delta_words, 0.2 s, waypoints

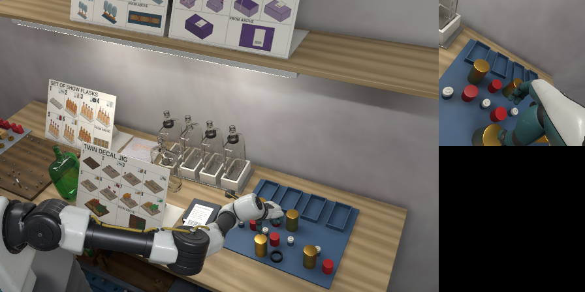R 72 1200 971, 0 100 0, 70 0 72, 57, tips 15 11 125, 24 83 125, 7 83 125, -10 40 66, -22 39 59. Base. Camera 1328, -5 65 76, 100 8 0

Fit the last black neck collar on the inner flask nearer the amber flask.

R right 21 down 18 near 39 cw 3 close 1t500499500i500500500m500501500r500500500l500500500 B500500500
